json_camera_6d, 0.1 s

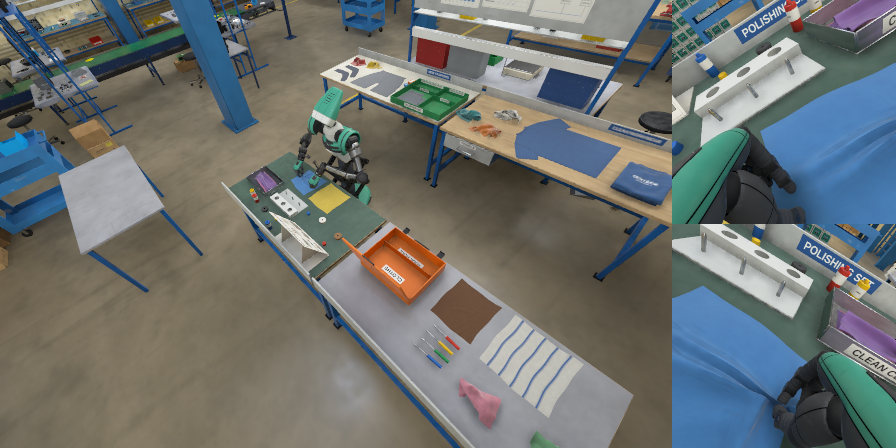R -310 -436 2513, 24 71 67, -74 57 -34, 0, tips 16 45 121, 16 61 123, 6 43 71, -10 40 63, -21 39 57. L -194 -322 2402, 1 51 86, 79 -53 30, 12, tips 15 -18 125, 17 -46 124, 6 -43 74, -10 -40 66, -22 -39 60. Base. Camera 1656, -12 -62 -78
{"right": {"position": [-0.310, -0.436, 2.513], "rotation": [0.625, 0.415, -0.661, -0.744, 0.574, -0.343], "gripper": 0.000, "thumb": [0.016, 0.045, 0.121], "index": [0.016, 0.061, 0.123], "middle": [0.006, 0.043, 0.071], "ring": [-0.010, 0.040, 0.063], "little": [-0.021, 0.039, 0.057]}, "left": {"position": [-0.194, -0.322, 2.402], "rotation": [-0.614, -0.675, 0.409, 0.789, -0.534, 0.302], "gripper": 0.012, "thumb": [0.015, -0.018, 0.125], "index": [0.017, -0.046, 0.124], "middle": [0.006, -0.043, 0.074], "ring": [-0.010, -0.040, 0.066], "little": [-0.022, -0.039, 0.060]}, "base": [0.000, 0.000, 0.000]}

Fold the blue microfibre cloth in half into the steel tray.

{"right": {"position": [-0.309, -0.435, 2.515], "rotation": [0.625, 0.416, -0.661, -0.744, 0.575, -0.341], "gripper": 0.000, "thumb": [0.017, 0.053, 0.117], "index": [0.017, 0.053, 0.121], "middle": [0.006, 0.043, 0.068], "ring": [-0.010, 0.040, 0.061], "little": [-0.020, 0.040, 0.055]}, "left": {"position": [-0.194, -0.320, 2.404], "rotation": [-0.614, -0.675, 0.410, 0.789, -0.532, 0.306], "gripper": 0.000, "thumb": [0.016, -0.041, 0.121], "index": [0.019, -0.035, 0.119], "middle": [0.006, -0.043, 0.072], "ring": [-0.010, -0.040, 0.064], "little": [-0.021, -0.039, 0.057]}, "base": [0.000, 0.000, 0.000]}
